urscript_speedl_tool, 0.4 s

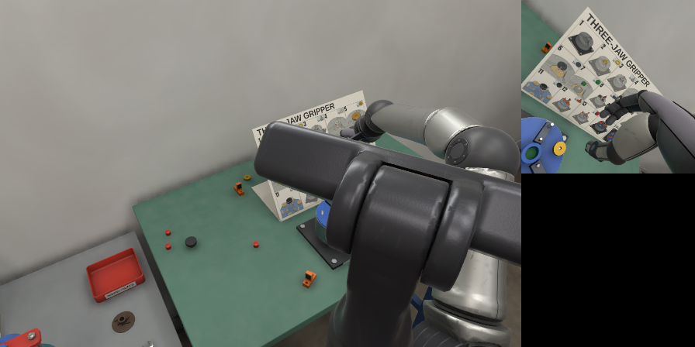R 196 607 777, 0 100 0, -28 0 96, 34, tips 13 16 104, 20 63 106, 5 63 105, -8 34 56. Base. Camera 1721, -3 64 77, 100 5 0

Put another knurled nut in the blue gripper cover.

speedl(in_tool([-0.038, -0.160, 0.100, 0.01, 0.00, -0.95]), a=5)
rq_move(144)
set_thumb([0.000, 0.000, 0.000])
set_index([0.000, 0.000, 0.000])
set_middle([0.000, 0.000, 0.000])
set_ring([0.000, 0.000, 0.000])
set_base([0.000, 0.000, 0.000])
